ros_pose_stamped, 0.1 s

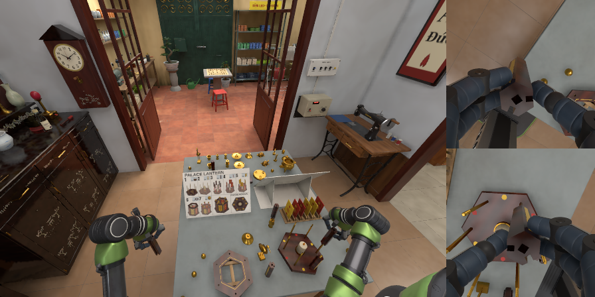R 454 -550 1061, 5 -14 -99, -90 -43 2, 17, tips 0 -17 145, 12 15 146, -12 19 146. L 461 229 1157, 15 9 -98, 50 -87 0, 17, tips 0 16 146, 12 -16 146, -12 -20 146. Base. Head -6 38. Camera 119 -11 1841, 78 -9 -61, -11 -99 0
right_pose: {position: {x: 0.4544, y: -0.5504, z: 1.0609}, orientation: {x: 0.842, y: -0.534, z: 0.058, w: 0.048}}
right_gripper: {position: 0.0168}
right_thumb: {thumb_x: 0.0000, thumb_y: -0.0171, thumb_z: 0.1450}
right_index: {index_x: 0.0115, index_y: 0.0146, index_z: 0.1458}
right_middle: {middle_x: -0.0115, middle_y: 0.0191, middle_z: 0.1465}
left_pose: {position: {x: 0.4613, y: 0.2287, z: 1.1566}, orientation: {x: -0.962, y: -0.257, z: -0.086, w: 0.023}}
left_gripper: {position: 0.0174}
left_thumb: {thumb_x: 0.0000, thumb_y: 0.0163, thumb_z: 0.1456}
left_index: {index_x: 0.0115, index_y: -0.0161, index_z: 0.1461}
left_middle: {middle_x: -0.0115, middle_y: -0.0203, middle_z: 0.1464}
base: {forward: 0.0000, left: 0.0000, turn_left: 0.000}
head: {pan: -0.110, tilt: 0.660}

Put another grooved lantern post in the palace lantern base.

right_pose: {position: {x: 0.4545, y: -0.5510, z: 1.0460}, orientation: {x: 0.842, y: -0.534, z: 0.058, w: 0.048}}
right_gripper: {position: 0.0020}
right_thumb: {thumb_x: 0.0000, thumb_y: -0.0053, thumb_z: 0.1409}
right_index: {index_x: 0.0115, index_y: 0.0091, index_z: 0.1439}
right_middle: {middle_x: -0.0115, middle_y: 0.0052, middle_z: 0.1415}
left_pose: {position: {x: 0.4612, y: 0.2287, z: 1.1567}, orientation: {x: -0.962, y: -0.257, z: -0.086, w: 0.023}}
left_gripper: {position: 0.0023}
left_thumb: {thumb_x: 0.0000, thumb_y: 0.0088, thumb_z: 0.1434}
left_index: {index_x: 0.0115, index_y: -0.0137, index_z: 0.1455}
left_middle: {middle_x: -0.0115, middle_y: -0.0096, middle_z: 0.1430}
